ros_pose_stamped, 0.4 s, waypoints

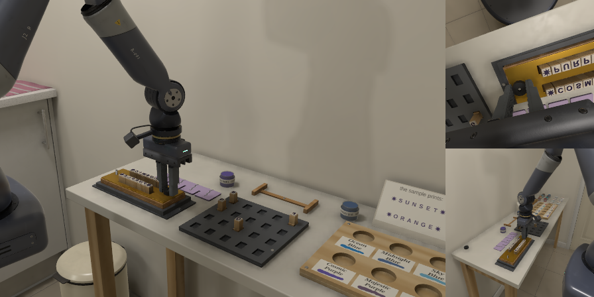R 453 -72 47, 0 -1 -100, -12 99 -1, 23. Camera -95 -801 493, 66 66 -36, 71 -70 1
pose: {position: {x: 0.4525, y: -0.0718, z: 0.0469}, orientation: {x: 0.060, y: -0.998, z: 0.003, w: 0.002}}
gripper: {position: 0.0228}

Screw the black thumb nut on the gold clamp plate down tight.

pose: {position: {x: 0.4524, y: -0.0714, z: 0.0474}, orientation: {x: 0.050, y: -0.999, z: 0.003, w: 0.002}}
gripper: {position: 0.0327}
